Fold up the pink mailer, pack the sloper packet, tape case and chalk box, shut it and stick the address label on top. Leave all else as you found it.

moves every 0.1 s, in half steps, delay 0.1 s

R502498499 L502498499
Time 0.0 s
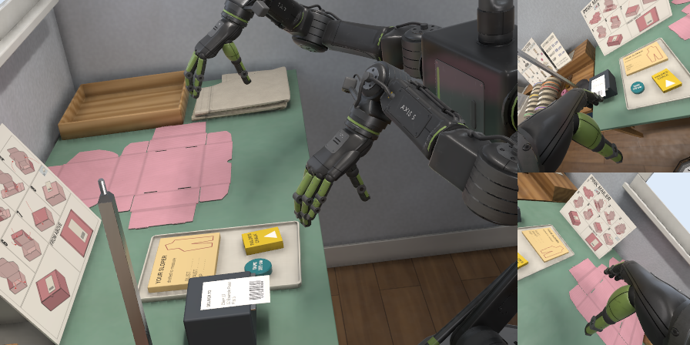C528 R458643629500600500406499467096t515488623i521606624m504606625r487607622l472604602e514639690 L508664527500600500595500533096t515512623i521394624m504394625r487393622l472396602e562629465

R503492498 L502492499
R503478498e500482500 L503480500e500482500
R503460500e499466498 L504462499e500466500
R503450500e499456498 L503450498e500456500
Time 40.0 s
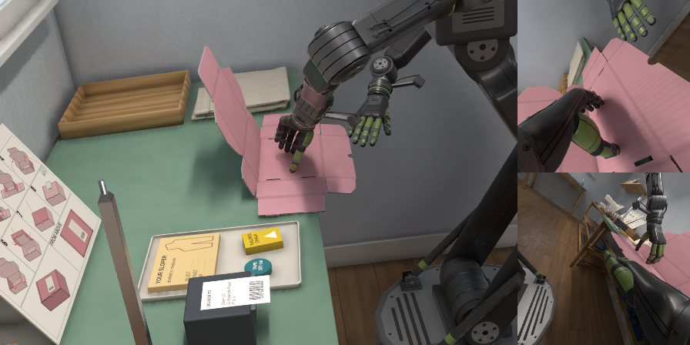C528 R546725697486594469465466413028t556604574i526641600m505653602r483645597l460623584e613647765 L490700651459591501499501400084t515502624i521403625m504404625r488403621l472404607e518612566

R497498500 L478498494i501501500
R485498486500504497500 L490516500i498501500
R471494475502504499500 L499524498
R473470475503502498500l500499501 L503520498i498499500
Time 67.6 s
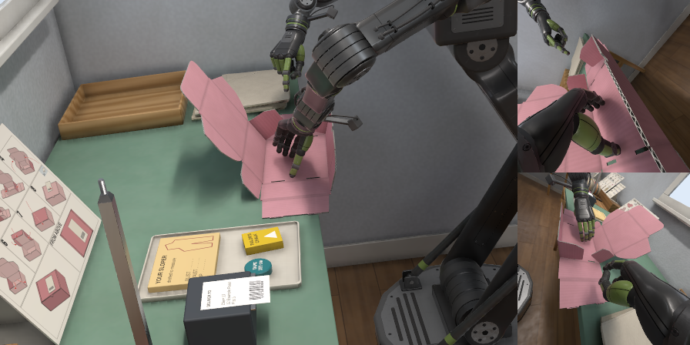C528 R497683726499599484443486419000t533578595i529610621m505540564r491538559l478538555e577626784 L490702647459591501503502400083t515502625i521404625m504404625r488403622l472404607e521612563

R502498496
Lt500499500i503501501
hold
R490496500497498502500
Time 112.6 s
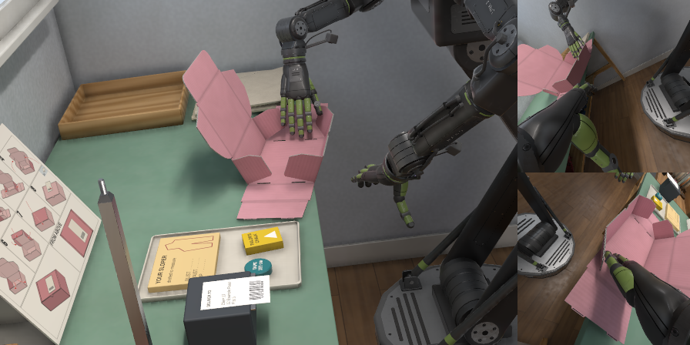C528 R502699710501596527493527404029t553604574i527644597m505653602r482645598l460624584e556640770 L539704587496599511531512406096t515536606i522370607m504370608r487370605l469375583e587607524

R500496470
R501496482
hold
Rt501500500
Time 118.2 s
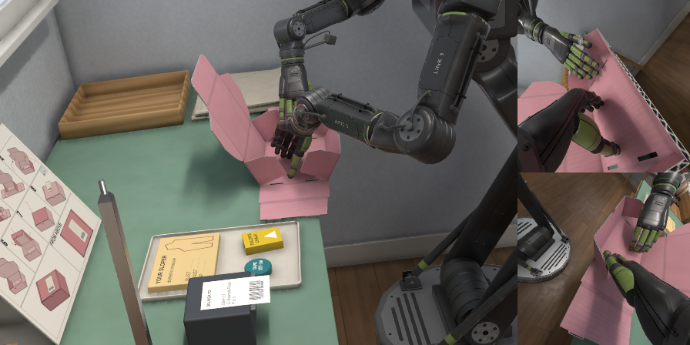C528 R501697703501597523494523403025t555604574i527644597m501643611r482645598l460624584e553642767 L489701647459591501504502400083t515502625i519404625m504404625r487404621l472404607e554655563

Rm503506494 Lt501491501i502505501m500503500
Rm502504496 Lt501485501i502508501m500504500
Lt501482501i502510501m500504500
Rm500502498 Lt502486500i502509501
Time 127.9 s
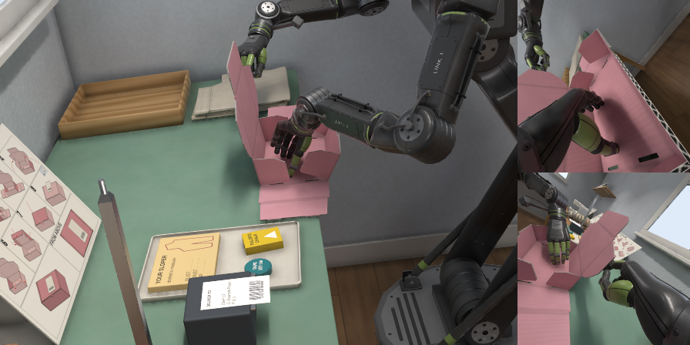C528 R470675711486590458459456420000t533578595i529610621m506541564r490538559l478537554e556644767 L489701647459591501504503400080t514500625i519405625m504405625r487404621l472404607e554655563

R523508570509502496500
R568506536520504490500
R593506510528504487500e571454561
R597506499528502487500e566444558
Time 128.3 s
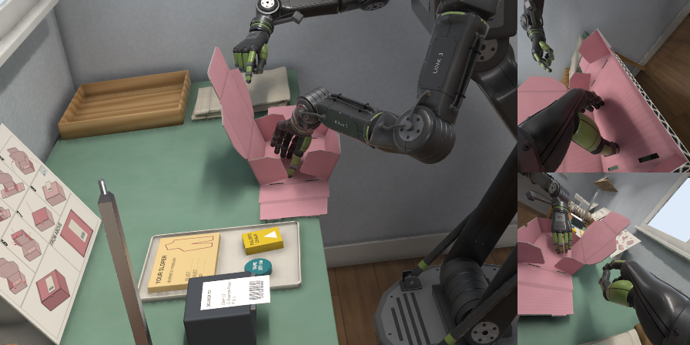C528 R474677724489593464456463418000t533578595i529610621m506541564r490538559l478537554e561640772 L489701647459591501503503400080t514500625i519405625m504405625r487404621l472404607e554655563

R596506488523498490500e555446546
R593508474521492494500e545450536
R593508467519490496500
R590506467519490496500
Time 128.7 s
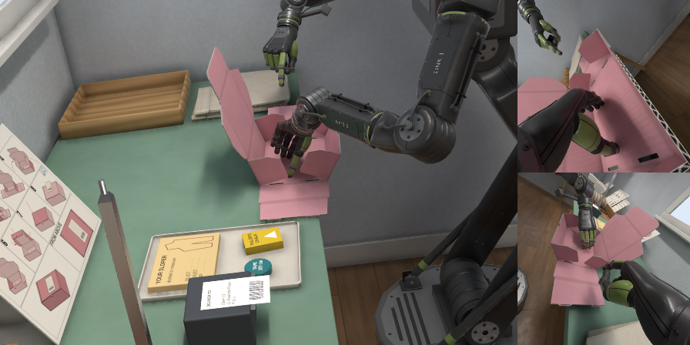C528 R495679722495598482456482412000t533578595i529610621m506541564r490538559l478537554e573628783 L489701647459591501504503400080t514500625i519405625m504405625r487404621l472404607e554655563

R590506467519488496500
R587506466519488496500
R560504477512494496500
R523502490504498499500
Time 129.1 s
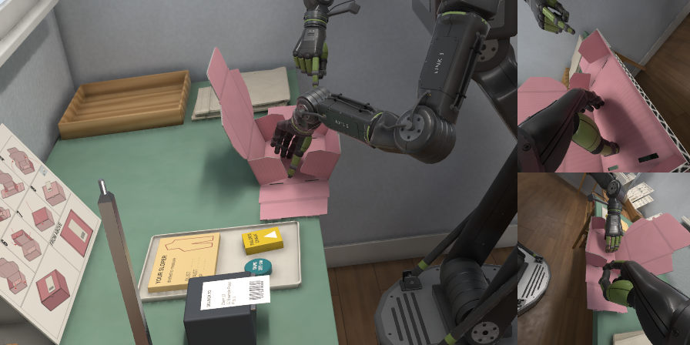C528 R515681716499600497463497407000t533578595i529610621m506541564r490538559l478537554e579619787 L489701647459591501504503400080t514500625i519405625m504405625r487404621l472404607e554655563

hold
hold
R517514467506496498500
R538528434513490500500
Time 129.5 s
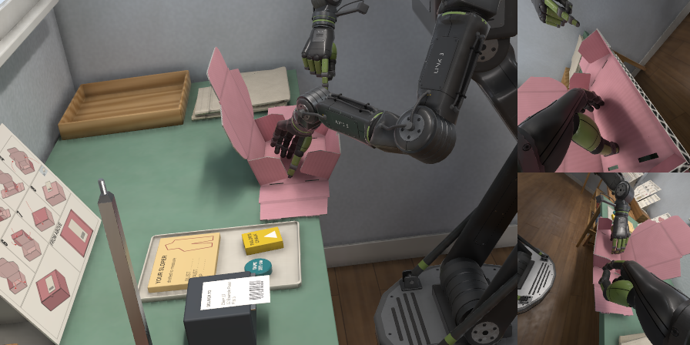C528 R518681715499600499464499407000t533578595i529610621m506541564r490538559l478537554e579617788 L489701647459591501504503400080t514500625i519405625m504405625r487404621l472404607e554655563

R542534416515488504500
R532534416515490504500
R496532425
R460526440
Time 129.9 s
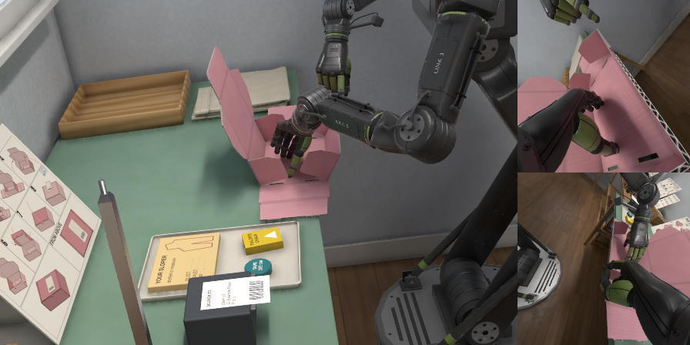C528 R526688700498600509470508405000t533578595i529610621m506541564r490538559l478537554e576635780 L489701647459591501504503400080t514500625i519405625m504405625r487404621l472404607e554655563

R449508466
R454490489
R458486501
R464490502i499501500
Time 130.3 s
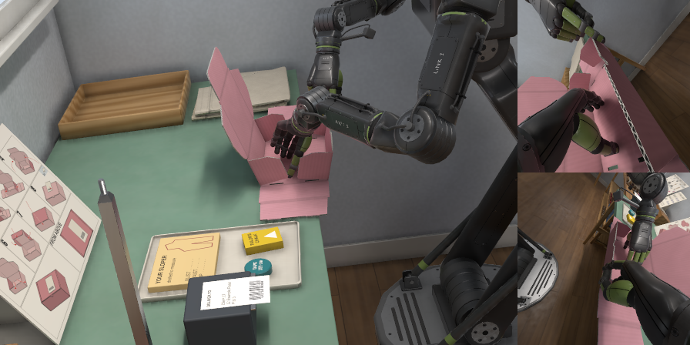C528 R518690692498599510471509405000t533578595i529609622m506541564r490538559l478537554e568645771 L489701647459591501504502400080t514500625i519405625m504405625r487404621l472404607e554655563

R476494501
R495498504
R530498513i497502499
R558498527
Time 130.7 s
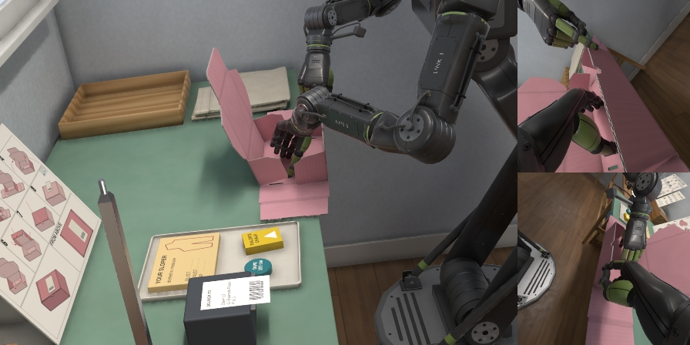C528 R514689692498599510471509405000t533578595i530609622m506541564r490538559l478537554e565645770 L489702647458591500504502400080t514500625i518405625m504405625r487404621l472404607e554655563

R554496555494502499500i499500500
R533492580489504498500i501500500
R520492590486506495500i501499500
R515492586486506495500
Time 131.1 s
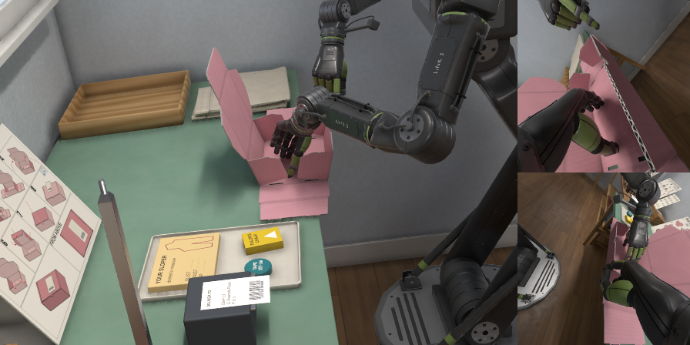C528 R524688703498600506470505405000t533578595i528610621m506541564r490538559l478537554e577632781 L489702647458591500504502400080t514499625i518405625m504405625r487404621l472404607e554655563

R507494552
R500498517
hold
hold
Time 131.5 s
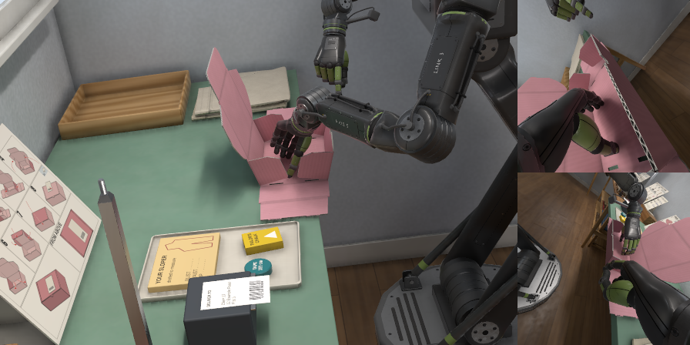C528 R526687715499600500467500405000t533578595i529609621m506541564r490538559l478537554e581615788 L489702647458591500504502400080t514500625i518405625m504405625r487404621l472404607e554655563

hold
hold
R500498497
hold
hold
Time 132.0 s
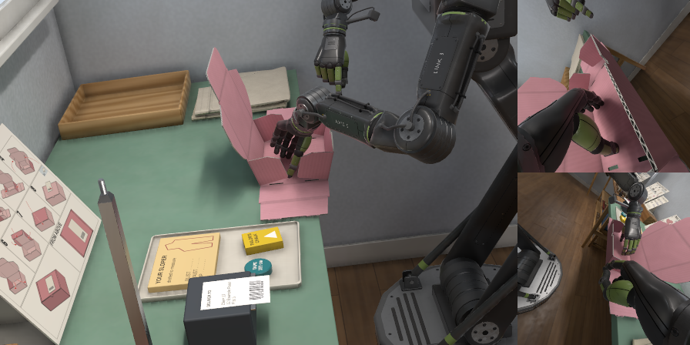C528 R526687715500600500467500405000t533578595i529609621m506541564r490538559l478537554e581615788 L489702647458591500504502400080t514500625i518405625m504405625r487404621l472404607e554655563

hold
Rt500498503i500502500m500500501
Rt500481519i498507496m500501514r500500505l500500501
Rt496441532i495513491m499520540r499506531l501497514
Rt487405519i494516488m499560549r497541555l498516544
Rt484409497i495514490m499580532r496582543l493560546
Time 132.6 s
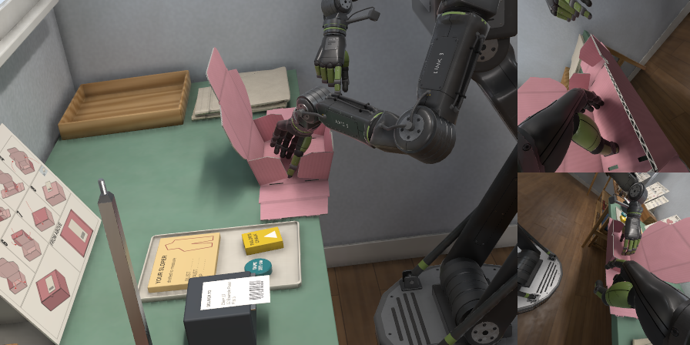C528 R526687715500600500467500405023t532545621i525619615m505547592r490537578l479535563e581615788 L489702647458591500504502400080t514500625i518405625m504405625r487404621l472404607e554655563

Rt488438483i497508494m499566507r496580518l490586517
Rt497471483m500534494r501556492l494570489
Rm500516493l499532482
Rt501496496r501510494l500510491
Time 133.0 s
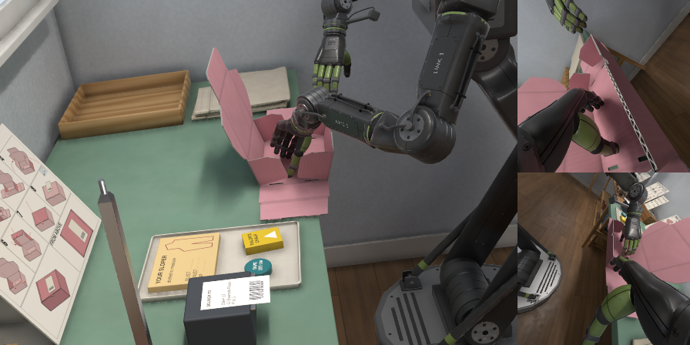C528 R526687715500600500467500405096t518466609i521630607m504624611r487625609l469618591e581615788 L489702647458591500504502400080t514500625i518405625m504405625r487404621l472404607e554655563

Rr500504497l500505494
Rt500500498
Rt495500499
R502506503t496500499
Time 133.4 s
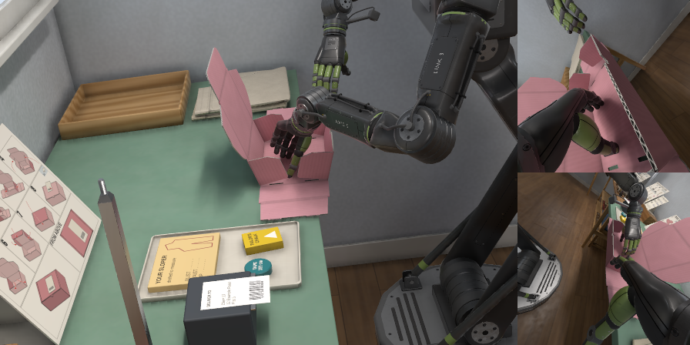C528 R526687715500600500467500405096t519463606i521630607m504630608r487631605l470623585e581615788 L489702647458591500504502400080t514500625i518405625m504405625r487404621l472404607e554655563

R519532526496500501500
R535558546490500503500
R542568556488500504500
R541566557491502504500
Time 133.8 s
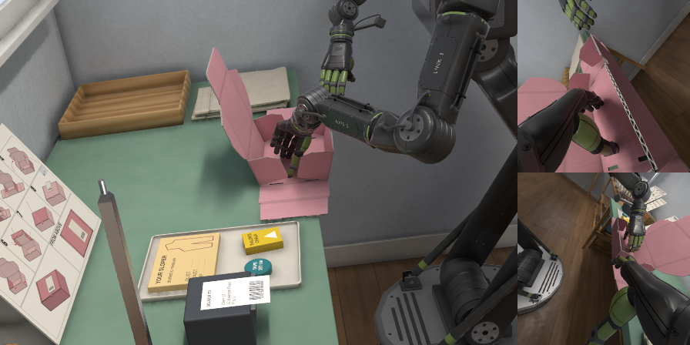C528 R531696721499600495468495406096t515463606i521630607m504630608r487631604l470624585e583610790 L489702647458591500504502400080t514500625i518405625m504405625r487404621l472404607e554655563

R538570557491502504500
R530574550492500506500
R509582531492498509500
R484584512492496509500
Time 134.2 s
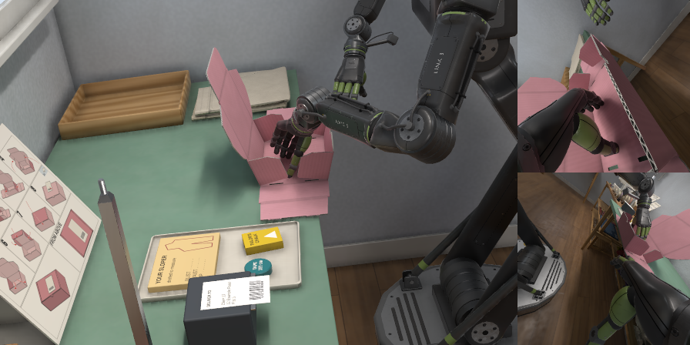C528 R538712732495599488467487406096t515463606i521630607m504630608r487631604l470624585e587610790 L489702647458591500504502400080t514500625i518405625m504405625r487404621l472404607e554655563

R456560495493498508500
R436528488495500504500
R428506492
R435492494501500502500
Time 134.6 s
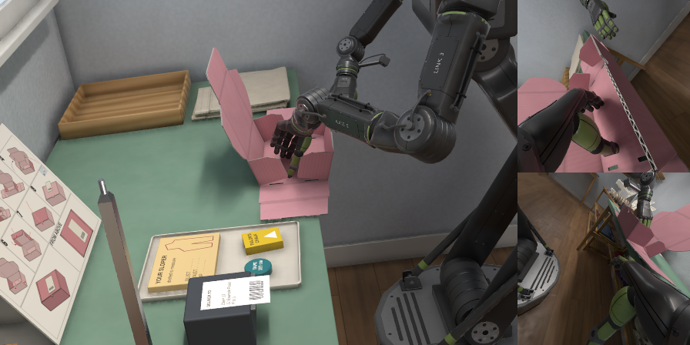C528 R528723731490598483469480407096t515463606i521630607m504630608r487631604l470624585e590630783 L489702647458591500504502400080t514500625i518405625m504405625r487404621l472404607e554655563

R457458493505502506500
R478424487508506511500
R477410480510504513500
R464414472507498510500
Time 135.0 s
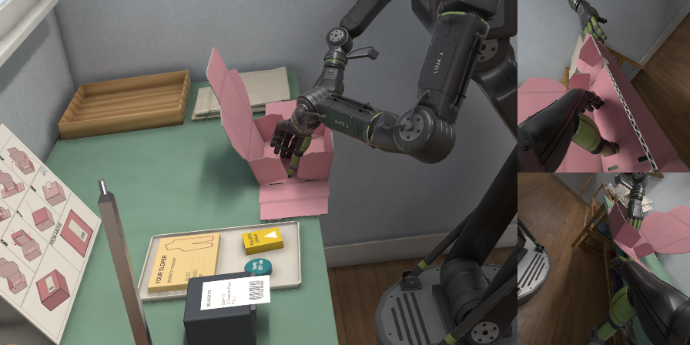C528 R520712730485598487468483407096t515463606i521630607m504630608r487631604l470624585e586627785 L489702647458591500504502400080t514500625i518405625m504405625r487404621l472404607e554655563

R456426468506494508500
R455436467508490507500m498501500
R462440476505488504500
R471442485504486499500m497501500
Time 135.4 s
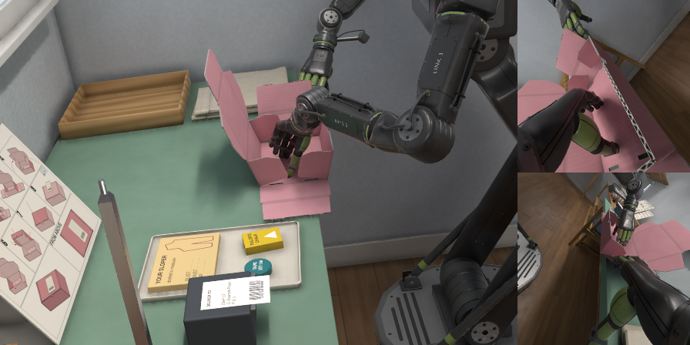C528 R511697724479597492474487404096t515463606i521630607m505630608r487631604l470624585e581619787 L488702647458591499505501400080t514500625i517404625m504405625r487404621l472404607e554656563

R477442490504484499500
R479446488504484499500m499500499
R477454470505482496500
R476464455504482495500
